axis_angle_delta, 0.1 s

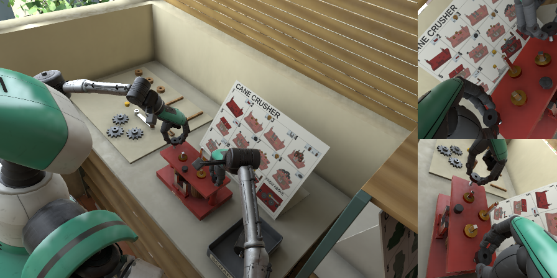R 491 -177 156, -1 1 -100, 59 81 0, 22, tips 15 28 124, 24 66 125, 6 64 125, -10 43 56, -22 42 51. L 514 28 155, -1 -1 -100, -85 52 1, 21, tips 14 -28 124, 24 -64 126, 6 -63 125, -10 -42 56, -22 -42 51. Base. Camera 9 -489 846, 59 44 -68, 66 -74 9

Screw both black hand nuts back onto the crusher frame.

right position: 0.0 0.0 -0.1; gripper: 0.7; thumb: 0.1 1.1 -0.3; index: -0.2 -0.5 -0.1; middle: 0.0 -0.6 -0.2; ring: 0.0 0.0 0.0; little: 0.1 0.0 0.0
left position: 0.0 0.0 -0.1; gripper: 0.6; thumb: 0.2 -1.2 -0.3; index: -0.1 0.8 -0.2; middle: 0.1 0.4 -0.2; ring: 0.0 0.0 0.0; little: 0.1 0.1 0.0
